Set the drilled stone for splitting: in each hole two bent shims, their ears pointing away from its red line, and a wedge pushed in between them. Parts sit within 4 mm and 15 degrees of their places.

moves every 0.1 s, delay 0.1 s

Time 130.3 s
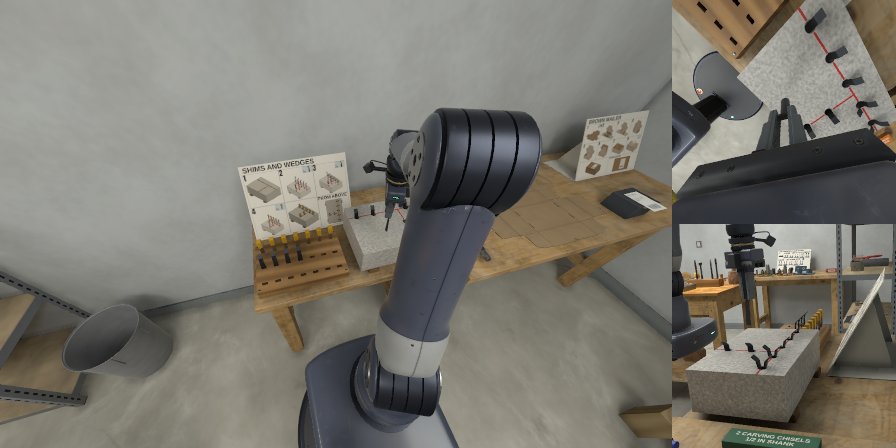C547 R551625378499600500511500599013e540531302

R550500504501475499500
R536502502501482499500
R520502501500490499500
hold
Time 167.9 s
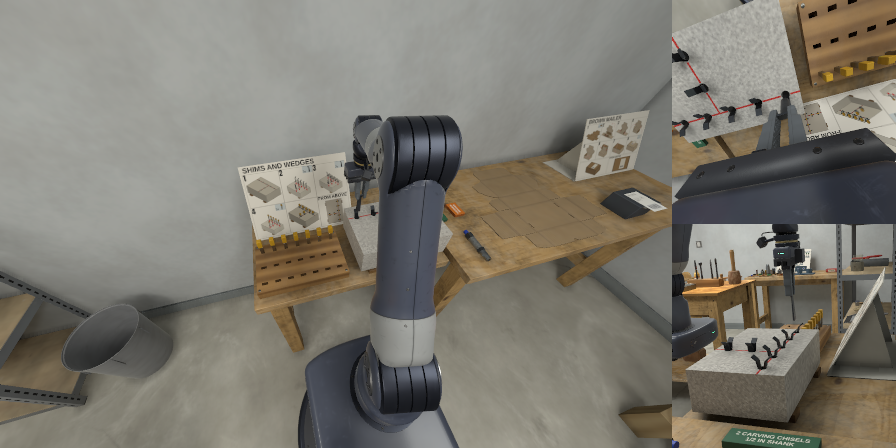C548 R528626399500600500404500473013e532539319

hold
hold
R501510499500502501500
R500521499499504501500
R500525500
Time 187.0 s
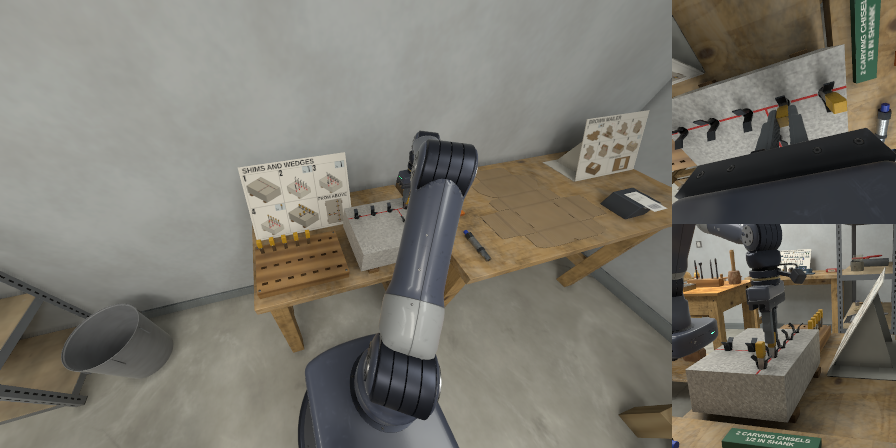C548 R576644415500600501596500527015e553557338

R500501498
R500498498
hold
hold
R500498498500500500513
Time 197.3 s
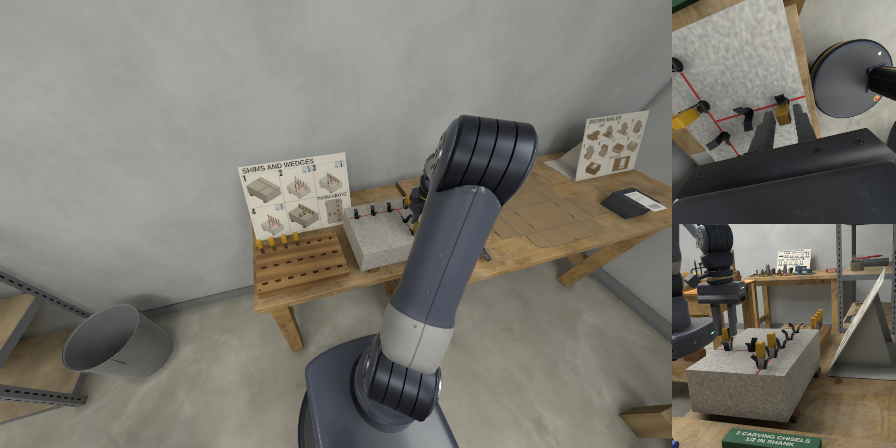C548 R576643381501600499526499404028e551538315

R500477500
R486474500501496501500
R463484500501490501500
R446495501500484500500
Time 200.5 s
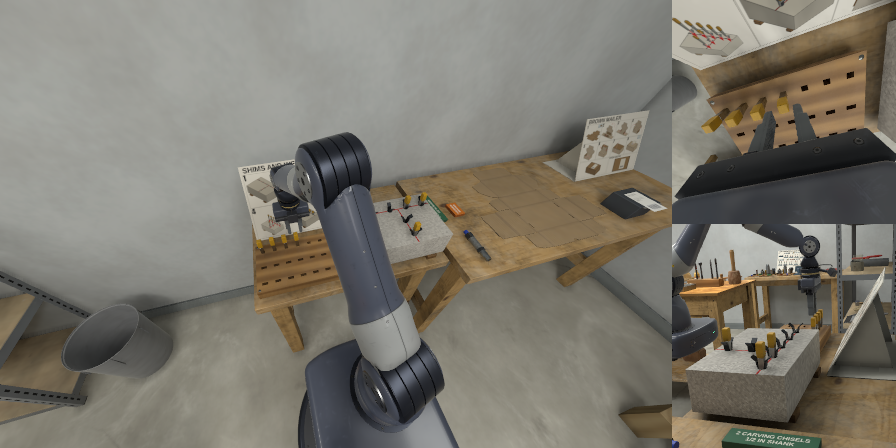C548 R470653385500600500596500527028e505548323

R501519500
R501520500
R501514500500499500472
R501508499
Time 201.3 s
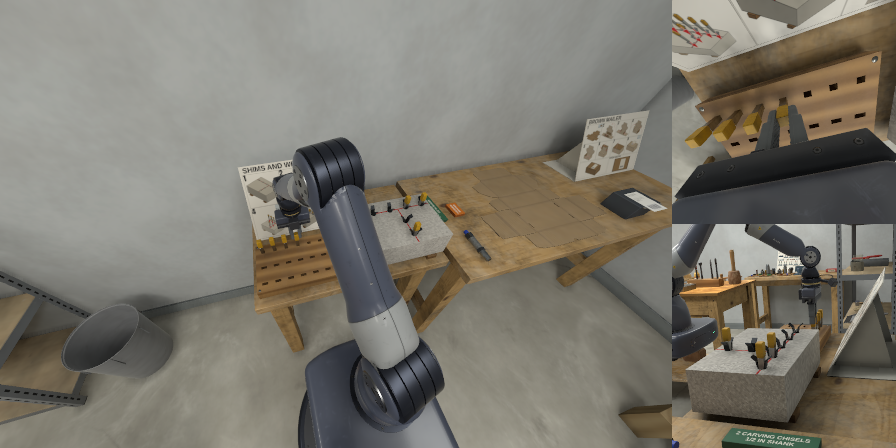C548 R470662385500600500596500528015e503551327

R503459500500501500500
R514449501500507500500
R527450502500513500500
R540457504500519500500
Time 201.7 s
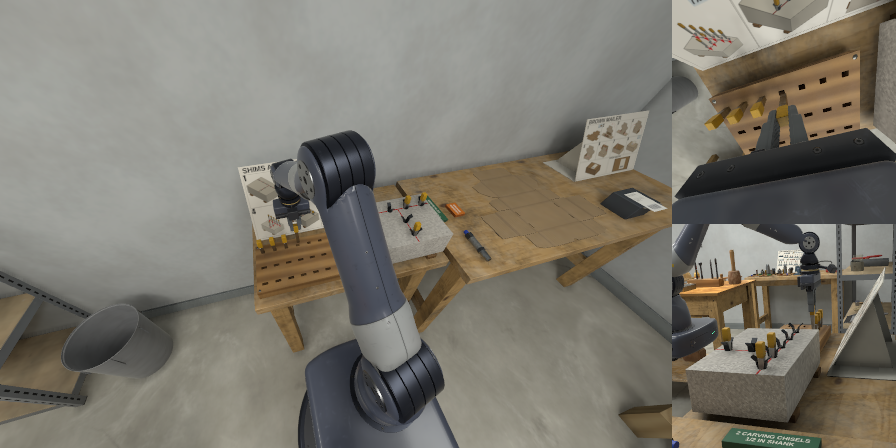C548 R472648385500600500597500523015e507545321

R549466505500523500500
R555474506500525500500
R557477506500525500500
R558481506500525500500
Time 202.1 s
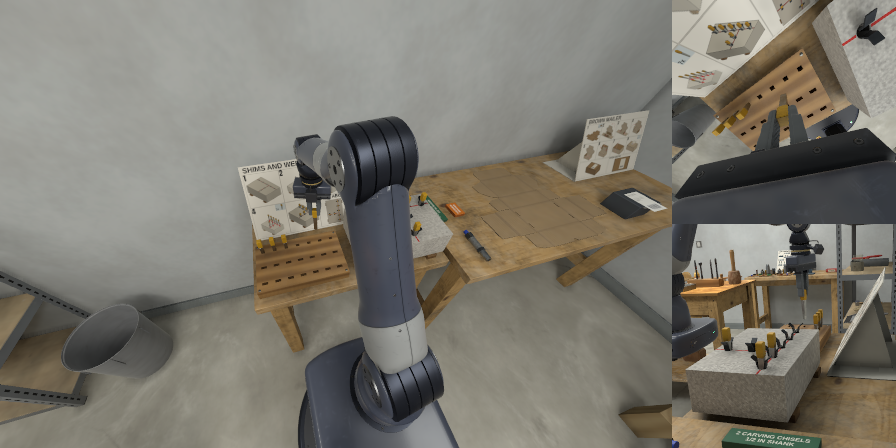C548 R492632388500600500600500491015e519538315

R559485506500526500500
R560487506500526499500
R560488507500525499500
R560491507500525500500
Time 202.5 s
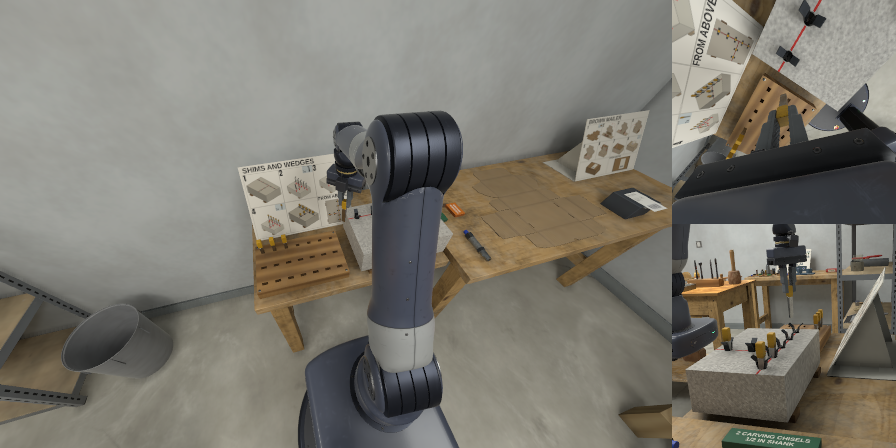C548 R517625390500600500589500454015e529535312

R560493506500525500500
R560494506500525499500
R561495507500525499500
R560497507500525500500
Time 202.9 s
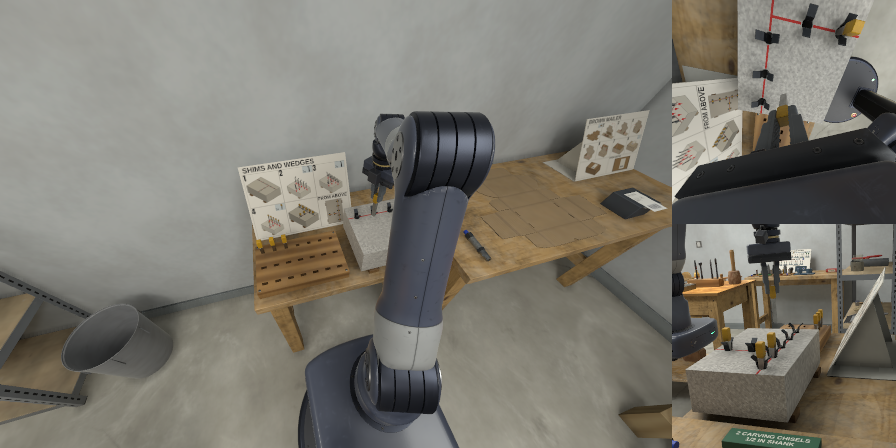C548 R544622393500600500564500424015e538535313

R559499506500525500500
R547503505500520500500
R534506504500515499500
R518505502500508499500
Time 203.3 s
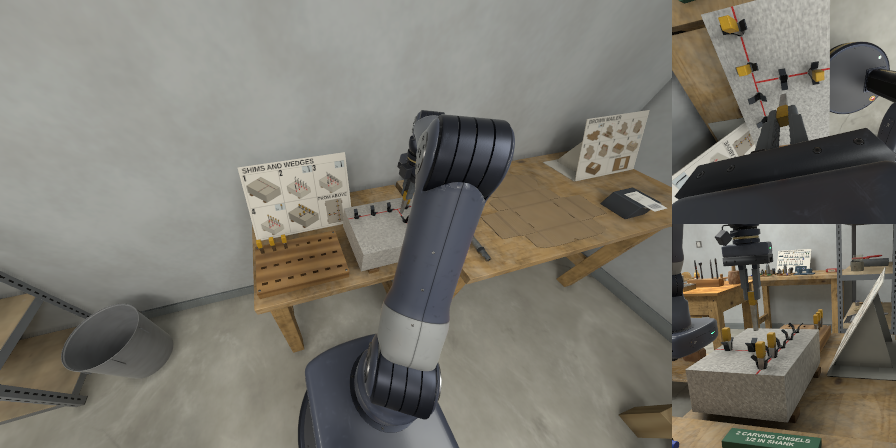C548 R568622396499600500534500406015e547539318

hold
hold
R499499499
hold
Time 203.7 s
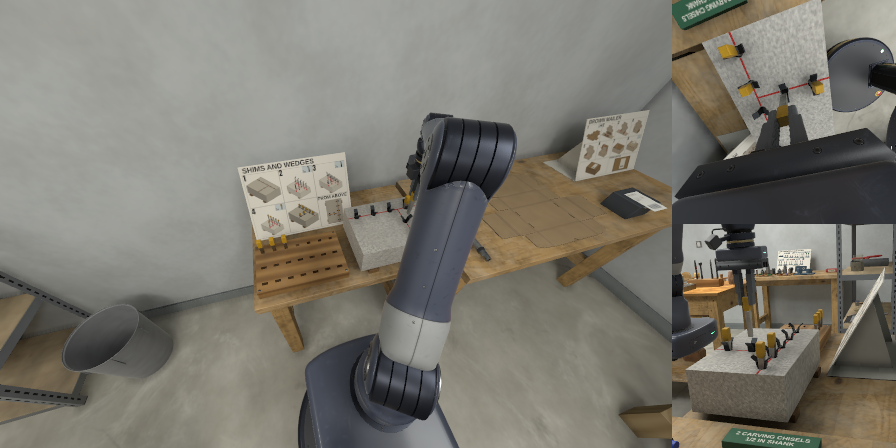C548 R572624397500600500527500404015e549540319

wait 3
R499499499
R498499499
hold
R500499499
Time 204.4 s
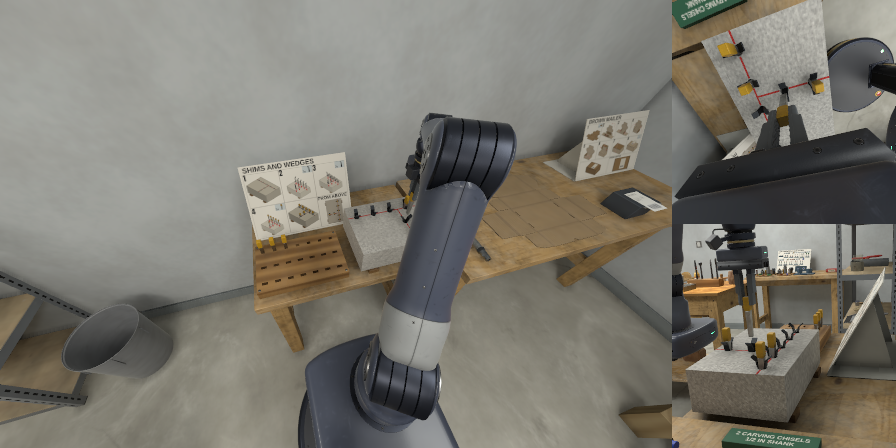C548 R572624397500600500527500404015e549540319

hold
R500501499
R500511499
R500523499
R500529499499501499500
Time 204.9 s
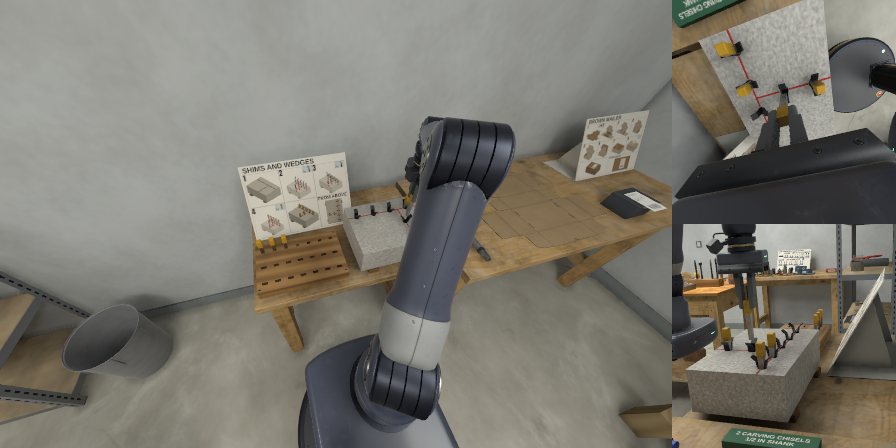C548 R572627397500600500527500404015e549540320

R500530499
R500527499500500500500
R500523499
R500517499
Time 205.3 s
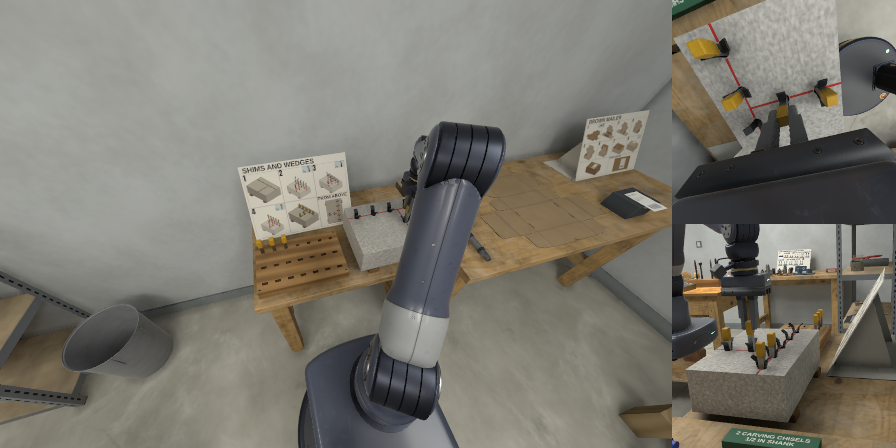C548 R572640397501600499527499404015e550543324

R500512499
R500506499
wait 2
R500501499
R500499499
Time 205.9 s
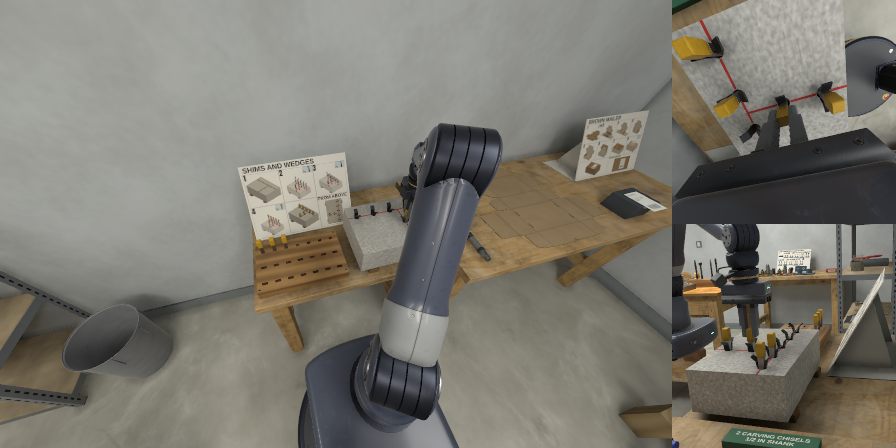C547 R572644397501600500527499404015e550545326

R500498499
hold
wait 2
R500499499500500500513
hold
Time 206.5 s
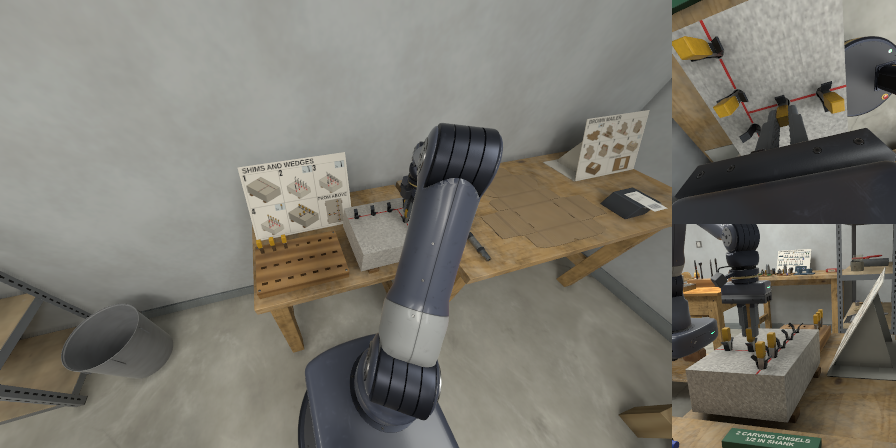C548 R572643397501600499527499404015e550544325

hold
hold
R500497499
R500484499
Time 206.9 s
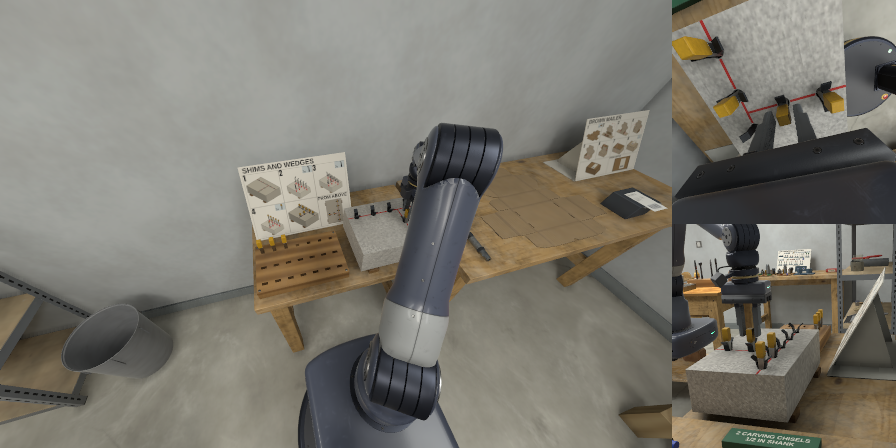C548 R572643397501600499527499404028e550544325

R495472499501499501500
R473478496501494501500
R450490492500487500500
R438498491500481500500
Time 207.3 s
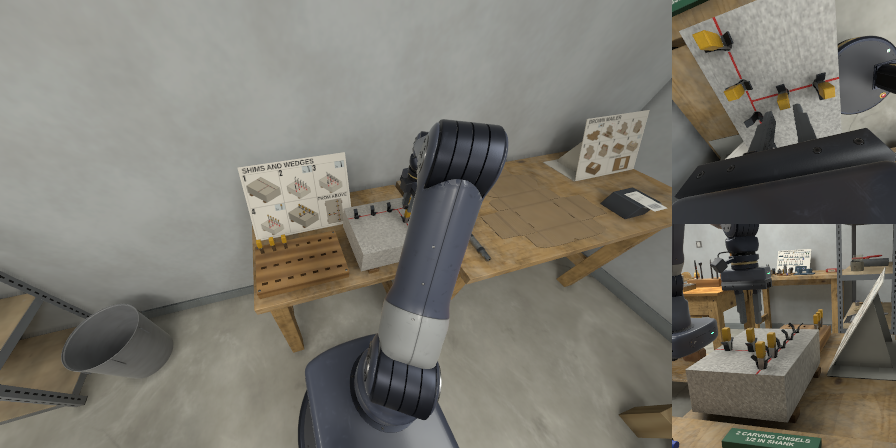C548 R567635396500600500530500405028e547541321

R437500491500477500500
R437502491500475500500
R438502491500475500500
R438503491500475501500
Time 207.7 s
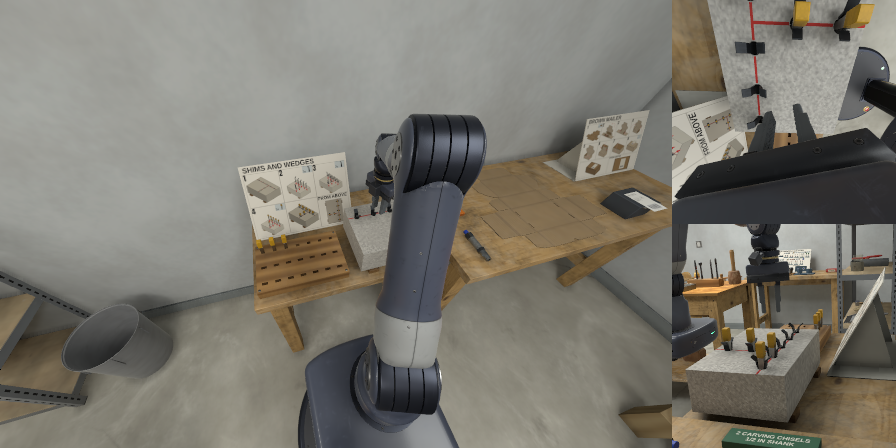C548 R540635393501600500560500420028e536537317

R437504491500474501500
R439504491500475501500
R438506491500475501500
R438507491500475500500
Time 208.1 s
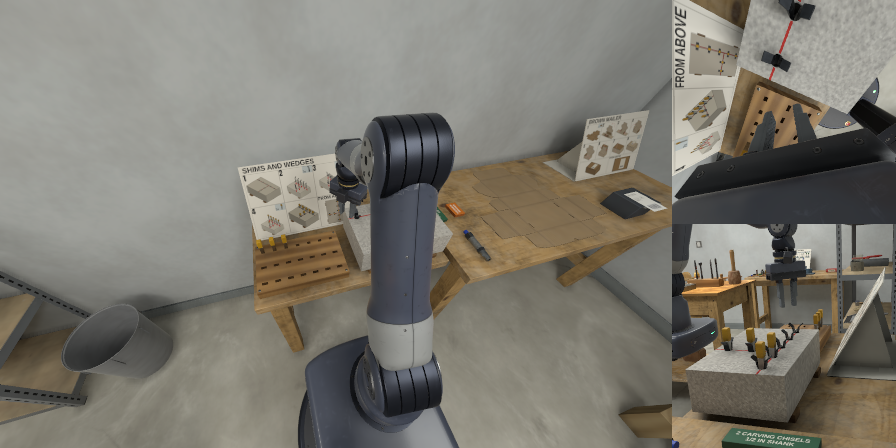C548 R513637389500600500586500448028e526537316

R439508491500475500500
R439510491500474501500
R440513492500475501500
R440516492500475501500
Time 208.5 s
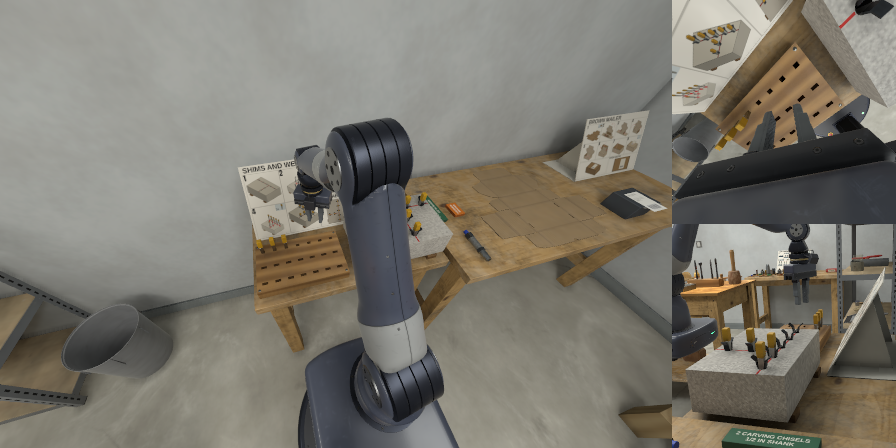C547 R486641385501600500599499484028e515540317

R444520492500476501500
R459522494500480501500
R474522496500485501500
R488514498500492501500
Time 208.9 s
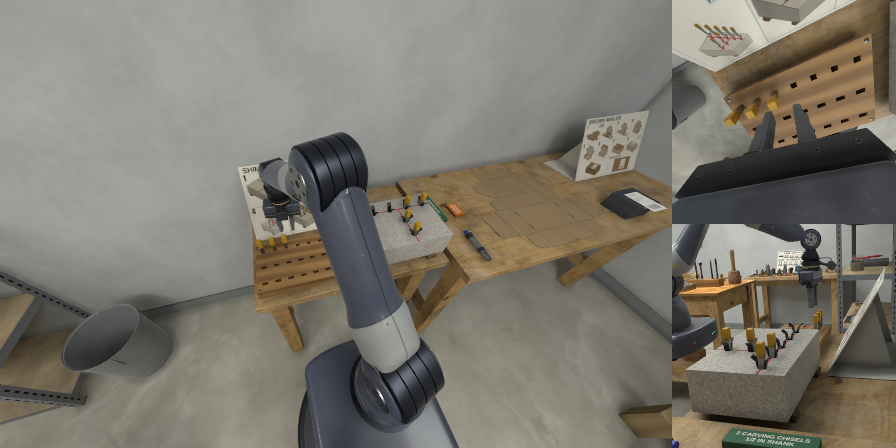C548 R463650382500600500598500519028e502547321

hold
R502500500
hold
hold
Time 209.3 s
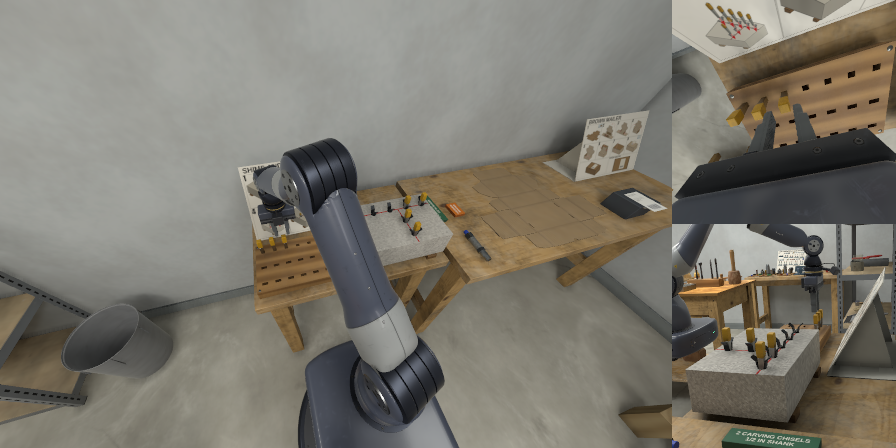C548 R459653382500600500596500527028e500550322

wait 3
R502499500
hold
R502499499
hold
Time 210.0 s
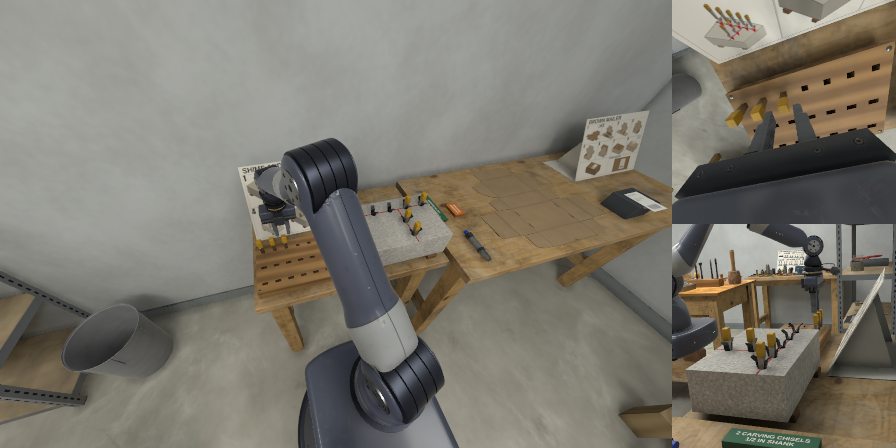C548 R459654382500600500596500526028e500550323

hold
R500509499
R500519499500499500500
R500521499
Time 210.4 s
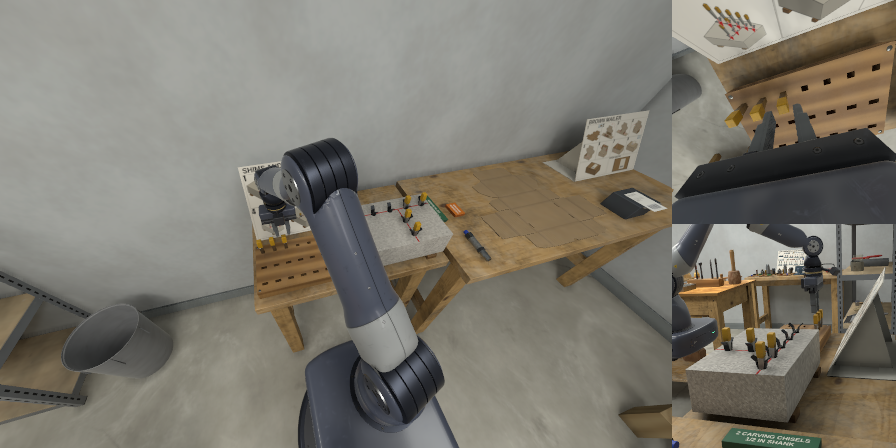C547 R459655382500600500596500526028e500550323

R501514500501500500472
R501507499
R501501499500500500500
hold
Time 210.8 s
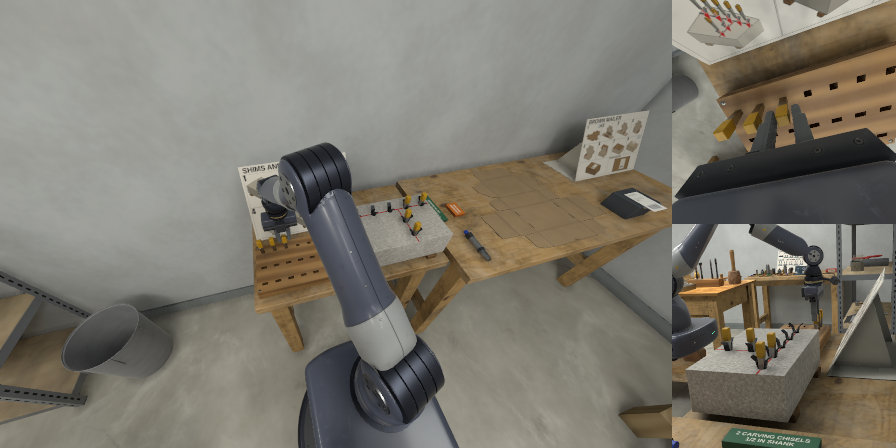C548 R459662382500600500596500527019e498553325

hold
hold
R501496499
R501479499
R503459500
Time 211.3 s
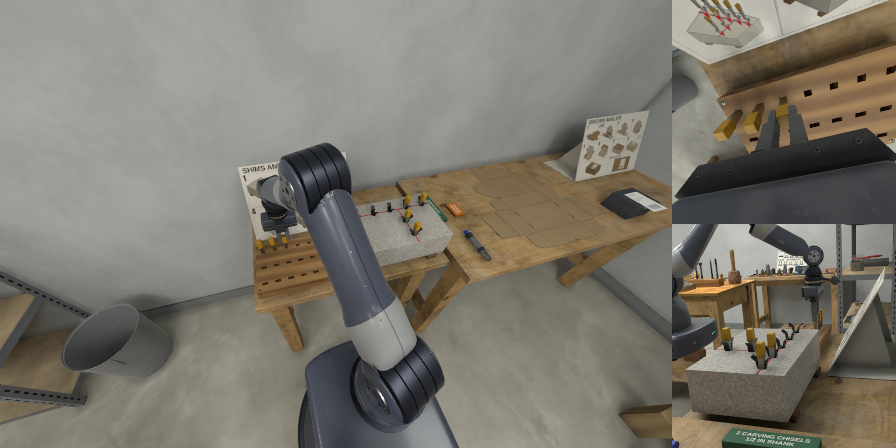C548 R459662382500600500596500527015e498553325

R514449503
R528451507
R541459511
R549467513
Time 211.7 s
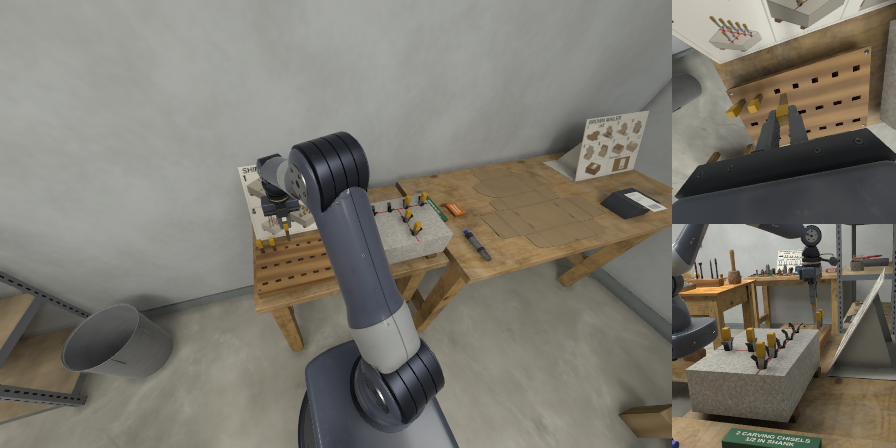C548 R465643383500600500596500527015e505545319

R554475515
R556479516
R558483516
R557485515
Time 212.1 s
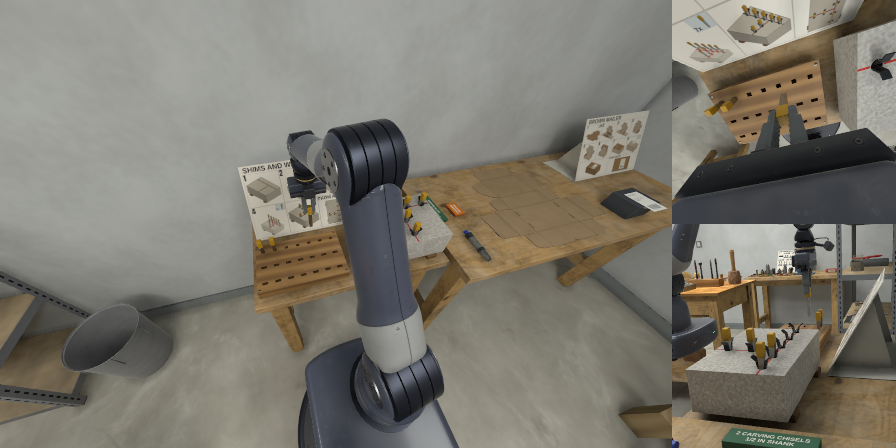C548 R488631390500600500596500527015e517540317

R558488516
R558489516
R559491516
R558493516
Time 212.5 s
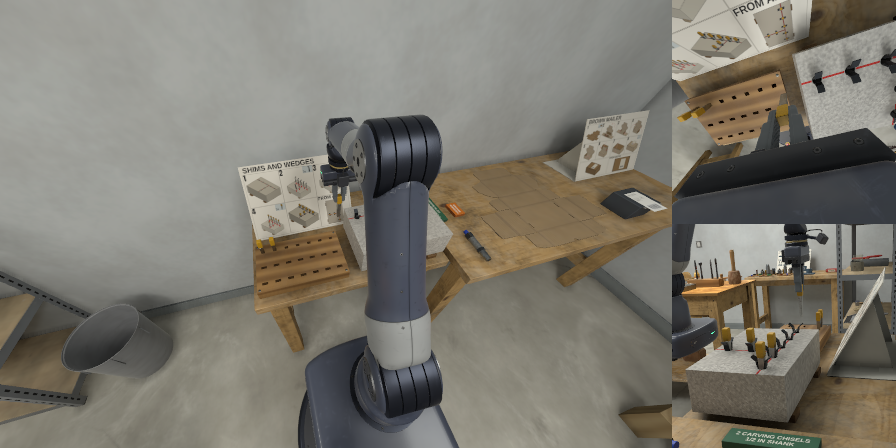C548 R513626397500600499596500527015e527539318

R558495516
R558496516
R559497516501499500500
R557498515
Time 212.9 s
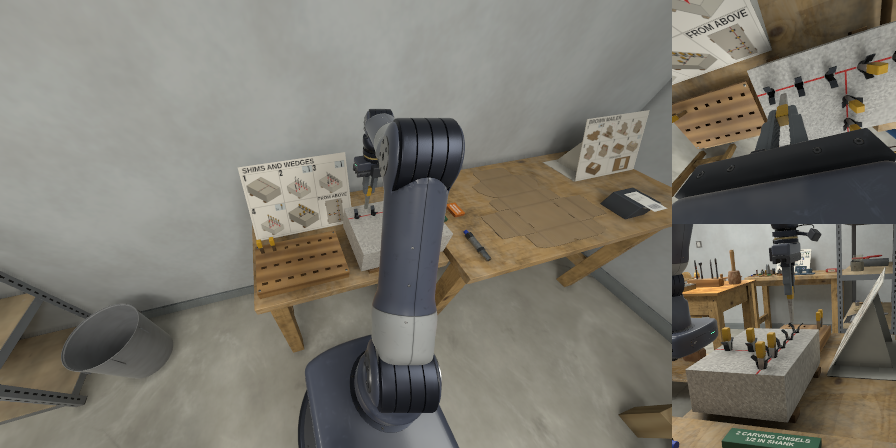C548 R538623404500600499596501527015e536541323

R547499513
R535501509
R518501504
R505500501
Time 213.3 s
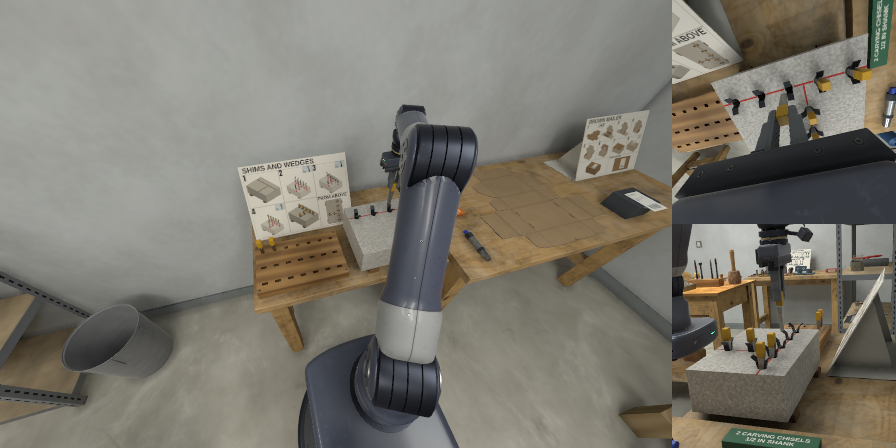C548 R559624410499600500596501528015e544546328

hold
hold
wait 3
R499499498
hold
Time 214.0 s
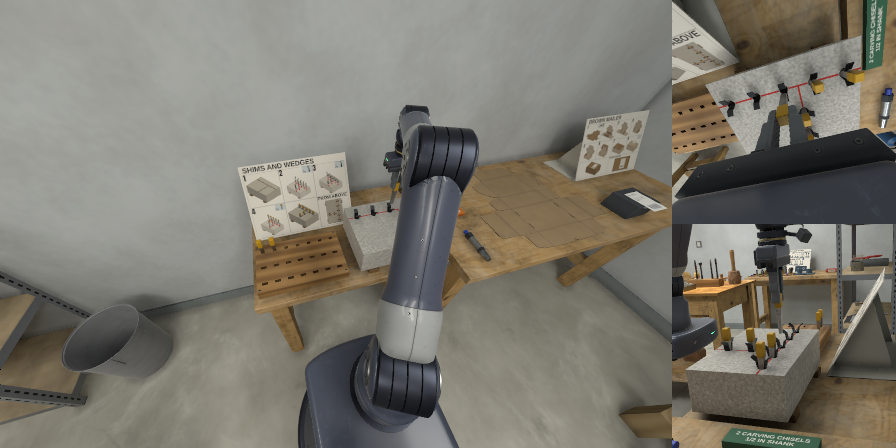C548 R560624411500600500596500528015e545547329

hold
hold
R499511498
R499524498501501500500
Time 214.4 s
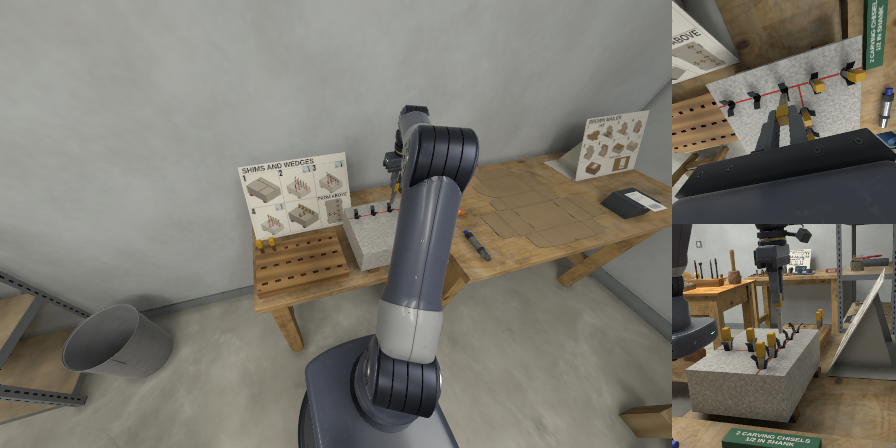C548 R560624410500600500596500528015e545546329

R500530499
R501529499
R500527499
R500522499
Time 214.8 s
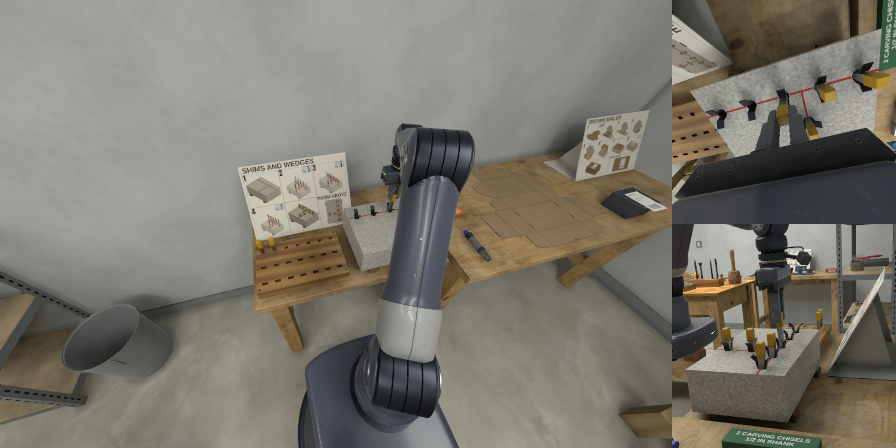C548 R560638410500600501596500527015e545548331

R500517499
R500513499
R500507498
hold
